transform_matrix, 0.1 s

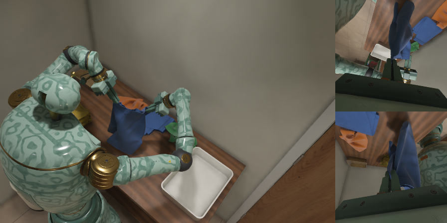R 473 -107 312, -31 66 -68, -83 -54 -14, 4. L 328 -36 441, 17 -47 -87, 95 32 2, 3. Base. Camera -179 -615 1249, 57 34 -75, 61 -78 10
right matrix: 0.466 -0.827 -0.314 0.473 -0.521 -0.543 0.658 -0.107 -0.715 -0.144 -0.684 0.312; gripper: 0.004
left matrix: -0.269 0.948 0.172 0.328 0.825 0.319 -0.467 -0.036 -0.497 0.016 -0.867 0.441; gripper: 0.003
base: 0.000 0.000 0.000

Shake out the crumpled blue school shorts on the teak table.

right matrix: 0.557 -0.785 -0.271 0.480 -0.521 -0.584 0.622 -0.112 -0.647 -0.205 -0.735 0.324; gripper: 0.006
left matrix: -0.392 0.907 0.153 0.322 0.778 0.416 -0.471 -0.045 -0.491 -0.065 -0.869 0.438; gripper: 0.000
